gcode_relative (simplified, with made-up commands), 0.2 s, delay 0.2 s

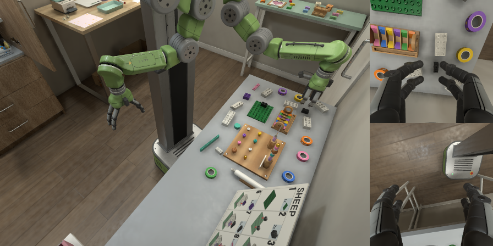R 51 -406 102, 0 0 -100, 0 100 0, 126, tips 18 -74 147, 18 74 147, -18 74 147, -18 -74 147. L 539 292 90, -1 -1 -100, -31 95 -1, 32, tips 18 24 147, 18 -24 147, -18 -24 146, -18 24 146. Base. Camera 681 -634 786, -48 44 -76, 68 74 0

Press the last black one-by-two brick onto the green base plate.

T1 G91 G1 X0.0 Y0.4 Z0.1
T2 G91 G1 X6.8 Y5.0 Z-8.7 A0.1 B-0.5 C0.6 S32.8
